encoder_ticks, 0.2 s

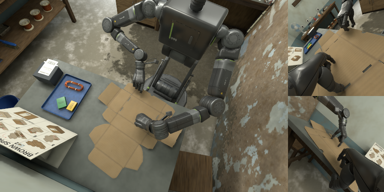R joints 24 55 -72 136 -18 -53 68, 333 -93 1, 36 20 -91, 80 44 41, 28, tips 16 17 107, 16 77 108, 6 44 74, -10 40 66, -22 39 60. L joints 61 18 -56 66 86 -78 -67, 520 40 16, 2 -2 -100, 18 98 -1, 54, tips 12 0 124, 13 -92 125, 6 -46 63, -10 -43 56, -22 -42 51. Torso joints 274. Base. Camera 724 131 900, -37 -19 -91, -53 85 4
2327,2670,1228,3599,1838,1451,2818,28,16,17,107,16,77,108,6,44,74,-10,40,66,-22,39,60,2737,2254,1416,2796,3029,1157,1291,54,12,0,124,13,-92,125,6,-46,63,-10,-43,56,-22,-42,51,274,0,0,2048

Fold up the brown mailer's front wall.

2326,2661,1228,3569,1833,1471,2824,28,15,18,106,16,77,107,6,44,74,-10,40,66,-21,39,59,2725,2247,1406,2774,3024,1159,1276,39,16,-13,125,16,-83,126,6,-46,62,-10,-43,56,-22,-42,51,274,0,0,2048
